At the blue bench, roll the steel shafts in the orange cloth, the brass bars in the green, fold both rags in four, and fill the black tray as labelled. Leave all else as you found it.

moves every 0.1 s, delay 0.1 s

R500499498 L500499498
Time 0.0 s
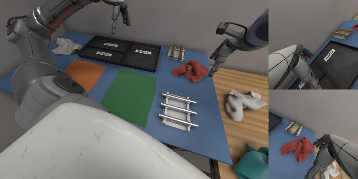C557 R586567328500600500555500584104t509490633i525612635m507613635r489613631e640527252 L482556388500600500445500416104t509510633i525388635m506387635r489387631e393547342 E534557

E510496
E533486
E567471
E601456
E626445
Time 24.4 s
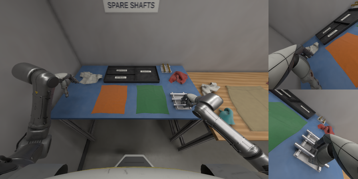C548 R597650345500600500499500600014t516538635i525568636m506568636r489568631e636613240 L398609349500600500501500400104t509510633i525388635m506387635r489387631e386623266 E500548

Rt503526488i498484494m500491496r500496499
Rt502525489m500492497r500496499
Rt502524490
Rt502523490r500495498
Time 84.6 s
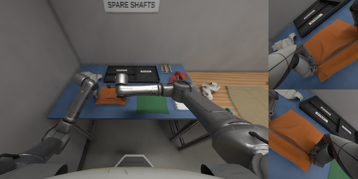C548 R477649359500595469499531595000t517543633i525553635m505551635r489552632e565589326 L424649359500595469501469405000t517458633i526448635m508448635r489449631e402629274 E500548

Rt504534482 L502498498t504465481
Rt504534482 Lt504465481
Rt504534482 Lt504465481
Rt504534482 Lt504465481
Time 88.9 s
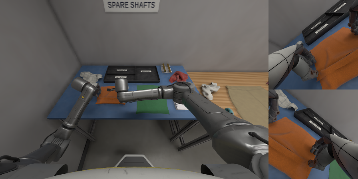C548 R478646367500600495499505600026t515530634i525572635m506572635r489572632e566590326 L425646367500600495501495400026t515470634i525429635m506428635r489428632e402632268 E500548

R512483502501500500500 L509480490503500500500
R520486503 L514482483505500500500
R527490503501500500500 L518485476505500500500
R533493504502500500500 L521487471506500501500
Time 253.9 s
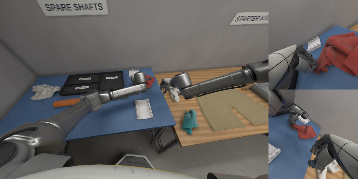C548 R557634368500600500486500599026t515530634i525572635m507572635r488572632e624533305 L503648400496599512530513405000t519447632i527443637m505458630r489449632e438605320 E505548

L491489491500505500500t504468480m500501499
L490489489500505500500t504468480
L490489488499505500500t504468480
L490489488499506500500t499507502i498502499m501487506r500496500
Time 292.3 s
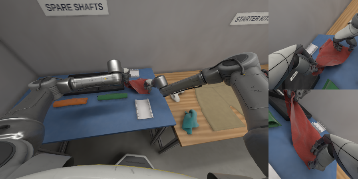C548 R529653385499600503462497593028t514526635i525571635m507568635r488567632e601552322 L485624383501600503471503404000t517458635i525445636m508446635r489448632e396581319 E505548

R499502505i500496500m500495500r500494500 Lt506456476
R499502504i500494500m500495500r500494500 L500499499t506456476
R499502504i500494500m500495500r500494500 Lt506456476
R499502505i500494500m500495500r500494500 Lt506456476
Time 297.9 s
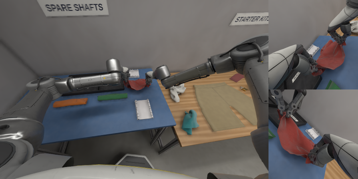C548 R529632388499600506463494593000t518546631i525552635m505549635r488552631e603533320 L483620384501600505470505405000t517458635i525446636m508446635r489448632e394579319 E505548

R505472499t503529484 L497487503502501501500t506456476
R505472499502500499500t503529484 L497487503502501500500t506456476
R505472498502500499500t503529484 L496486502502501500500t506456476
R504473498502501500500t503529484 L496486502503501500500t506456476
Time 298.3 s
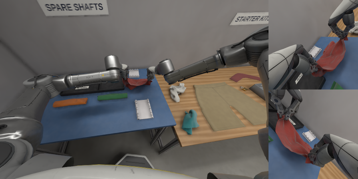C548 R531621388499600509463491592000t518546631i525552635m505549635r488552631e604524317 L482615385500600508469508405000t517458635i525446636m508446635r489448632e393576319 E505548

R504472497502501500500t503529484 L496484502503501500500t506456476
R503473496503501500500t503529484 L496482501504501500500t506456476
R502473494504502499500t503529484e502483493 L495479500504502500500t506456476
R501473493504503499500t503529484e502484493 L495478499504503501500t506456476
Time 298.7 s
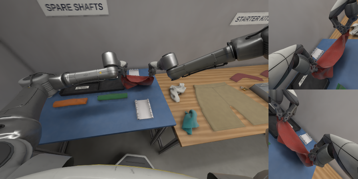C548 R533611388499599512464488592000t518546631i525552635m505549635r488552631e607519314 L480610387500599512468512406000t517458635i525446636m508446635r489448632e391574319 E505548

R500473491504503500500t503529484e502485493 L495475499505504500500t506456476
R500473490505504500500t503529484e502487493 L495474498505504500500t506456476
R500473490505504500500t503529484e502487493 L495473497505503500500t506456476
R499473490505503499500t503529484e502488493 L495474496505503500500t506456476
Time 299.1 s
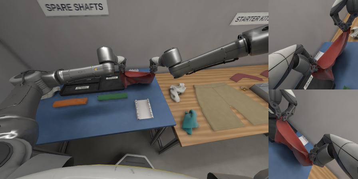C548 R533599385500598520469481593000t518546631i525552635m505549635r488552631e609511310 L478599387501598520462518409000t517458635i525446636m508446635r489448632e387568317 E505548

R499474490505502499500t503529484e502488493 L495473495505503499500t506456476
R498474490505502500500t503529484e501488493 L496473493505502499500t506456476
R499474490505502500500t503529484e502488492 L496473492505501500500t506456476
R499475489505501500500t503529484e502489492 L496475491505501500500t506456476
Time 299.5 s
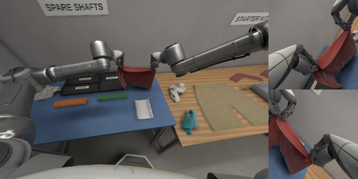C548 R533590382501597526471476593000t518546631i526552635m505549635r488552631e610507307 L476590386502597526460524412000t517458635i525446636m508446635r489448632e384564316 E505548

R499477490504500499500t503529484 L496477491505501500500t506456476
R499480491504500499500t503529484 L497480492504500500500t506456476e494491497
R499484493503500499500t503529484 L497484493503500500500t506456476e496491498
R499488495502500500500t503529484 L498488495502500500500t506456476
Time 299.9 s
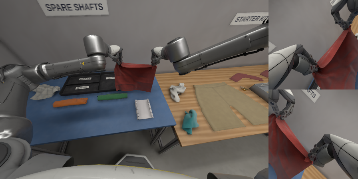C548 R532579378502594533472469591000t518546631i526552635m505549635r488552631e612501303 L475579383502594533459531414000t517458635i525446636m508446635r489448632e381559314 E505548

R500492496501500500500t503529484 L499491496t506456476
R500495497501500500500t503529484 L500494497501500500500t506456476
Rt503529484 Lt506456476
Rt503529484 Lt506456476
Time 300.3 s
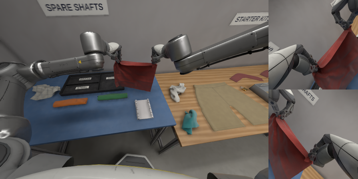C548 R532577377502594534472468590000t518546631i526552635m505549635r488552631e612501302 L474576382503594534459532415000t517458635i525446636m508446635r489448632e380558314 E505548

Rt503529484 Lt506456476
Rt503529484 Lt506456476
Rt503529484 Lt506456476
Rt503529484 Lt506456476
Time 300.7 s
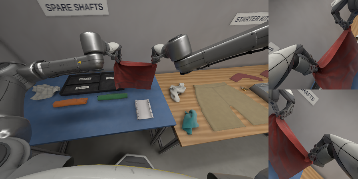C548 R532577377502594534472468590000t518546631i526552635m505549635r488552631e612501302 L474577382503594534459532415000t517458635i525446636m508446635r489448632e380558314 E505548

Rt503529484 Lt506456476
Rt503529484 Lt506456476
Rt503529484 Lt506456476
Rt503529484 Lt506456476
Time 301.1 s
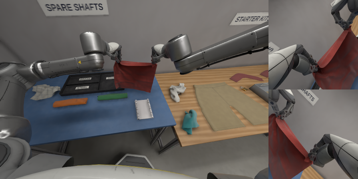C548 R532577377502594534472468590000t518546631i526552635m505549635r488552631e612501302 L474577382503594534459532415000t517458635i525446636m508446635r489448632e380558314 E505548

Rt503529484 Lt506456476
Rt503529484 Lt506456476
Rt503529484 Lt506456476
Rt503529484 Lt506456476
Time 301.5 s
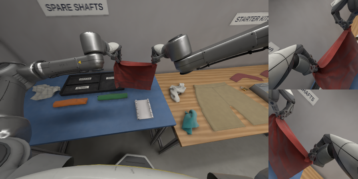C548 R532577377502594534472468590000t518546631i526552635m505549635r488552631e612501302 L474577382503594534459532415000t517458635i525446636m508446635r489448632e380558314 E505548

Rt503529484 Lt506456476
Rt503529484 Lt506456476
Rt503529484 Lt506456476
Rt503529484 Lt506456476
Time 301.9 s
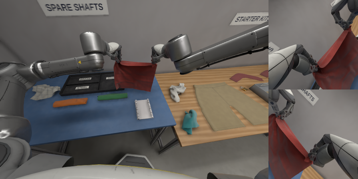C548 R532577377502594534472468590000t518546631i526552635m505549635r488552631e612501302 L474577382503594534459532415000t517458635i525446636m508446635r489448632e380558314 E505548

Rt503529484 Lt506456476
Rt503529484 Lt506456476
Rt503529484 Lt506456476
Rt503529484 Lt506456476
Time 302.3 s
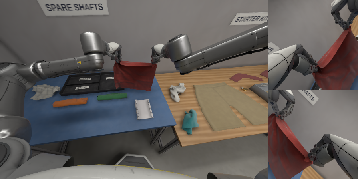C548 R532577377502594534472468590000t518546631i526552635m505549635r488552631e612501302 L474577382503594534459532415000t517458635i525446636m508446635r489448632e380558314 E505548

Rt503529484 Lt506456476
Rt503529484 Lt506456476
Rt503529484 Lt506456476
Rt503529484 Lt506456476
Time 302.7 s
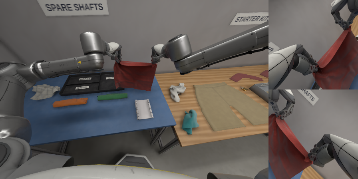C548 R532577377502594534472468590000t518546631i526552635m505549635r488552631e612501302 L474577382503594534459532415000t517458635i525446636m508446635r489448632e380558314 E505548

Rt503529484 Lt506456476
Rt503529484 Lt506456476
Rt503529484 Lt506456476
Rt503529484 Lt506456476
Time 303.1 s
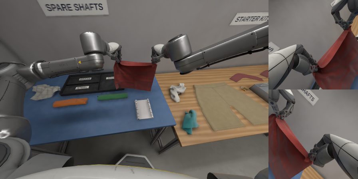C548 R532577377502594534472468590000t518546631i526552635m505549635r488552631e612501302 L474577382503594534459532415000t517458635i525446636m508446635r489448632e380558314 E505548

Rt503529484 Lt506456476
Rt503529484 Lt506456476
Rt503529484 Lt506456476
Rt503529484 Lt506456476
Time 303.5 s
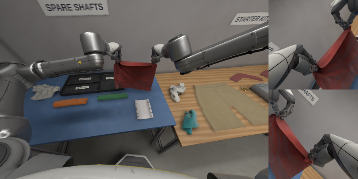C548 R532577377502594534472468590000t518546631i526552635m505549635r488552631e612501302 L474577382503594534459532415000t517458635i525446636m508446635r489448632e380558314 E505548

Rt503529484 Lt506456476
Rt503529484 Lt506456476
Rt503529484 Lt506456476
Rt503529484 Lt506456476
R501497498t503529484 L500498499t506456476
R501494498t503529484 L500496499t506456476
R501489498t503529484 L500494499t506456476
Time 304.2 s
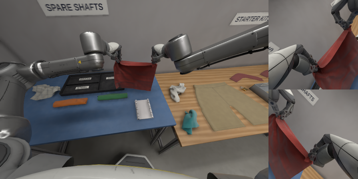C548 R532576377502594534472468590000t518546631i526552635m505549635r488552631e612500301 L474576382503594534459532415000t517458635i525446636m508446635r489448632e380558314 E505548

R500485498t503529484 L500492498t506456476
R500483499t503529484 L500490498t506456476
R500482499t503529484 L500490498t506456476
R501485499t503529484 L500492499t506456476
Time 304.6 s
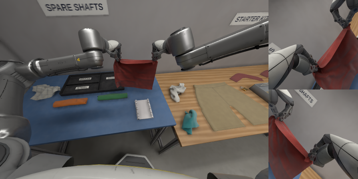C548 R532570377502594534472468590000t518546631i526552635m505549635r488552631e612496299 L474573382503594534459532415000t517458635i525446636m508446635r489448632e380556314 E505548

R501490498t503529484 L500494499t506456476
Rt503529484e496495499 Lt506456476
R501498499t503529484 Lt506456476
Rt503529484 Lt506456476
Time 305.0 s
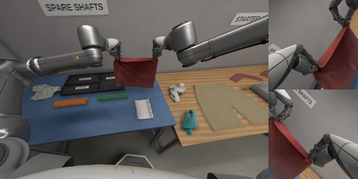C548 R532567377502594534472468590000t518546631i526552635m505549635r488552631e611494298 L474571382503594534459532415000t517458635i525446636m508446635r489448632e380555314 E505548

Rt503529484 Lt506456476
Rt503529484 Lt506456476
Rt503529484 Lt506456476
Rt503529484 L501499498t506456476
Rt503529484 Lt506456476
Rt503529484 Lt506456476
Rt503529484 Lt506456476
Rt503529484 Lt506456476
Rt503529484 Lt506456476
Rt503529484 Lt506456476
Rt503529484 Lt506456476 B498501502
Rt503529484 Lt506456476 B490507509
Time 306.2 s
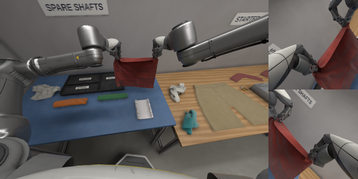C548 R532567377502594534472468590000t518546631i526552635m505549635r488552631e611494297 L474572382502594534459532415000t517458635i525446636m508446635r489448632e380555314 E505548

Rt503529484 L500498498t506456476 B478516519
Rt503529484 Lt506456476 B465524530
Rt503529484 Lt506456476 B456530538
Rt503529484 Lt506456476 B451533542
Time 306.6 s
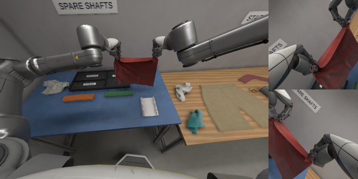C549 R531567376502594534472468590000t518546631i526552635m505549635r488552631e610493296 L474571380502594534459532415000t517458635i525446636m508446635r489448632e379555312 E505548

R498498497t503529484 Lt506456476 B451533542
Rt503529484 Lt506456476 B455530539
Rt503529484 Lt506456476 B464525532
Rt503529484 Lt506456476 B476517522
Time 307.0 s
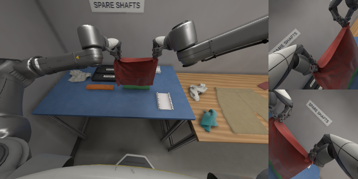C548 R532567378502594534472468590000t518547631i526552635m505549635r488552631e613494299 L475571382503594535459533415000t517458635i525446636m508446635r489448632e383555316 E505548

Rt503529484 Lt506456476 B489508510
R504501502500500500500t503529484 L504501502t506456476
Rt503529484 Lt506456476
Rt503529484 Lt506456476
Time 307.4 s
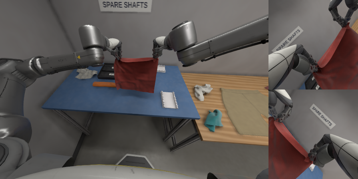C548 R532567378502594534472468590000t518547631i526552635m505549635r488552631e611494298 L475572382502594534459532415000t517458635i525446636m508446635r489448632e381555315 E505548

Rt503529484 Lt506456476
Rt503529484 Lt506456476
Rt503529484 Lt506456476
Rt503529484 Lt506456476
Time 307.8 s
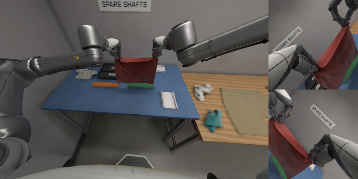C548 R532567377502594535472467590000t518547631i526552635m505549635r488552631e612494298 L474571381503594535459533415000t517458635i525446636m508446635r489448632e381555315 E505548

Rt503529484 Lt506456476
Rt503529484 Lt506456476
Rt503529484 Lt506456476
Rt503529484 Lt506456476
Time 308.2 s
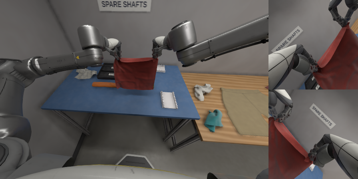C548 R532567377502594534472468590000t518547631i526552635m505549635r488552631e611494297 L474572382502594534459532415000t517458635i525446636m508446635r489448632e381555314 E505548

Rt503529484 Lt506456476
Rt503529484 Lt506456476
Rt503529484 Lt506456476
Rt503529484 Lt506456476
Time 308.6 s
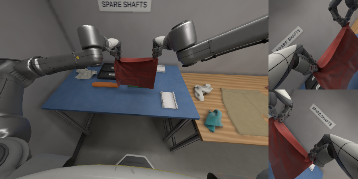C548 R532567377502594535472468590000t518547631i526552635m505549635r488552631e611494298 L474571382503594535459532415000t517458635i525446636m508446635r489448632e381555314 E505548

Rt503529484 Lt506456476
Rt503529484 Lt506456476
Rt503529484 Lt506456476
Rt503529484 Lt506456476
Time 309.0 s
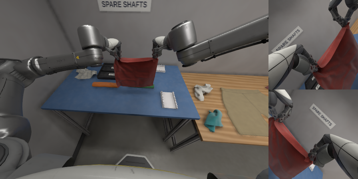C548 R532567377502594534472468590000t518547631i526552635m505549635r488552631e611494298 L474571382503594534459532415000t517458635i525446636m508446635r489448632e381555314 E505548

Rt503529484 Lt506456476
Rt503529484 Lt506456476
Rt503529484 Lt506456476
Rt503529484 Lt506456476
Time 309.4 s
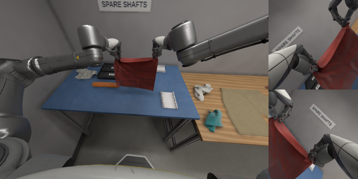C548 R532567377502594534472468590000t518547631i526552635m505549635r488552631e611494298 L474571382503594534459532415000t517458635i525446636m508446635r489448632e381555314 E505548

Rt503529484 Lt506456476
Rt503529484 Lt506456476
Rt503529484 Lt506456476
Rt503529484 Lt506456476
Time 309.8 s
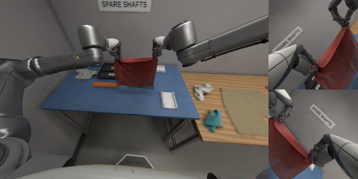C548 R532567377502594534472468590000t518547631i526552635m505549635r488552631e611494298 L474571382503594534459532415000t517458635i525446636m508446635r489448632e381555314 E505548

Rt503529484 Lt506456476
Rt503529484 Lt506456476
Rt503529484 Lt506456476
Rt503529484 Lt506456476
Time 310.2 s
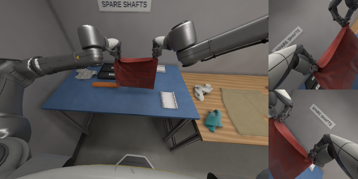C548 R532567377502594534472468590000t518547631i526552635m505549635r488552631e611494298 L474571382503594534459532415000t517458635i525446636m508446635r489448632e381555314 E505548

Rt503529484 Lt506456476
Rt503529484 Lt506456476
Rt503529484 Lt506456476
Rt503529484 Lt506456476
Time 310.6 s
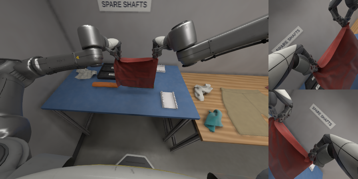C548 R532567377502594534472468590000t518547631i526552635m505549635r488552631e611494298 L474571382503594534459532415000t517458635i525446636m508446635r489448632e381555314 E505548

Rt503529484 Lt506456476
Rt503529484 Lt506456476
Rt503529484 Lt506456476
Rt503529484 Lt506456476
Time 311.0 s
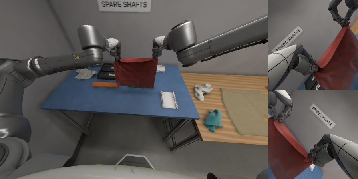C548 R532567377502594534472468590000t518547631i526552635m505549635r488552631e611494298 L474571382503594534459532415000t517458635i525446636m508446635r489448632e381555314 E505548

Rt503529484 Lt506456476
Rt503529484 Lt506456476
Rt503529484 Lt506456476
Rt503529484 Lt506456476
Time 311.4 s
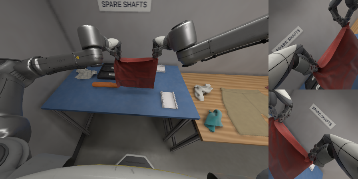C548 R532567377502594534472468590000t518547631i526552635m505549635r488552631e611494298 L474571382503594534459532415000t517458635i525446636m508446635r489448632e381555314 E505548

Rt503529484 Lt506456476
Rt503529484 Lt506456476
R500499498t503529484 L500499498t506456476
R500499496t503529484 L500499496t506456476
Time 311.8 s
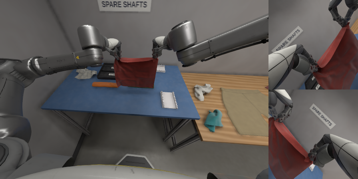C548 R532567377502594534472468590000t518547631i526552635m505549635r488552631e611494298 L474571382503594534459532415000t517458635i525446636m508446635r489448632e381555314 E505548

R500500493499500500500t503529484 L500500493499500500500t506456476
R500500491t503529484 L500500491t506456476
R500501488498500500500t503529484 L499500488498500500500t506456476
R500501485498500500500t503529484 L499501485498500501500t506456476
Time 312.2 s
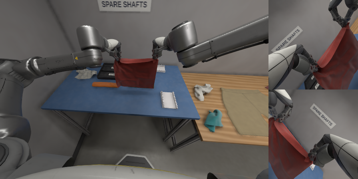C548 R531567374502594533472469591000t518547631i526552635m505549635r488552631e612493297 L474572379503594533459531414000t517458635i525446636m508446635r489448632e380555313 E505548

R499502482497500500500t503529484 L499502482497500501500t506456476
R499502479497500500500t503529484 L498502480497500500500t506456476
R499503477496500500500t503529484e500494495 L498502477496500500500t506456476
R498503474496500500500t503529484e500493494 L498502474496500501500t506456476
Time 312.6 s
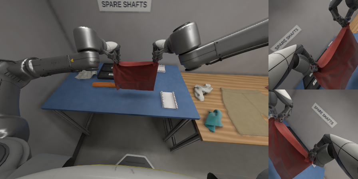C548 R531569366502596529472473592000t518547631i526552635m505549635r488552631e613492295 L473573371503596529459527413000t517458635i525446636m508446635r489448632e378554312 E505548

R498503473495500500500t503529484e500494494 L498502473495500501500t506456476
R499503473495500500500t503529484e501495495 L498503473495499501500t506456476
R499502478496500500500t503529484e501496496 L498502478496499501500t506456476
R499502484t503529484e500497498 L499501484497500500500t506456476
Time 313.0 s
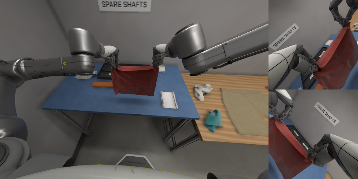C548 R530570357502597524472478593000t518547631i526552635m505549635r488551631e613490293 L473575361502597524459522411000t517458635i525446636m508446635r489448632e376553311 E505548

R500502488498500500500t503529484 L502500489498501501500t506456476e502506502
R500501490498500500500t503529484 L512496490501504502500t506456476e528550518
R500501490498500500500t503529484 L511495490t506456476e553599523
R500501488498500500500t503529484 L496503490497498500500t506456476e571622513
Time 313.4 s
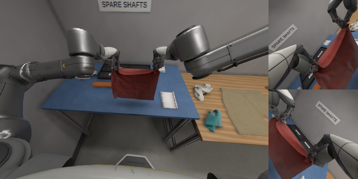C548 R530571353502598521472480594000t518547631i526552635m505549635r488551631e614489292 L475574357501597523456522413000t517458635i525446636m508446635r489448632e379559313 E505548

R498502483497500501500t503529484e493488495 L487508489495496499500t506456476e577604502
R497502478496500501500t503529484e475465485 L491506490496497500500t506456476e553558499
R499500483t503529484e475466485 Lt506456476
Rt503529484e486483493 Lt506456476
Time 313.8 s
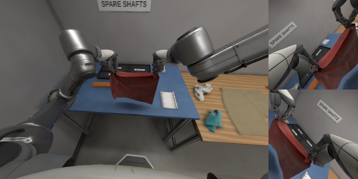C548 R529572345501599517472484595000t518547631i526552635m505549635r488551631e607479286 L472576353503598519459518411000t517458635i525445636m508446635r489448632e405599315 E505548

R500500498t503529484 Lt506456476
Rt503529484 Lt506456476
Rt503529484 L501500501500500501500t506456476
Rt503529484 Lt506456476
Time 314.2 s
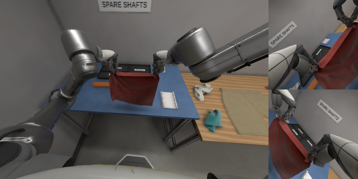C548 R529573345501599517472484595000t518547631i526552635m505549635r488551631e607478286 L472576354501598518459517410000t517458635i525445636m508446635r489448632e405598316 E505548

Rt503529484 Lt506456476
R500499498t503529484 Lt506456476
Rt503529484 Lt506456476
Rt503529484 Lt506456476
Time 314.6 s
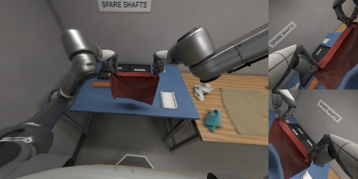C548 R529572345501599517472484595000t518547631i526552635m505549635r488551631e607478286 L472576354501598519459518411000t517458635i525445636m508446635r489448632e406598316 E505548

Rt503529484 Lt506456476
Rt503529484 Lt506456476
R501499498t503529484 Lt506456476
Rt503529484 L500499498t506456476
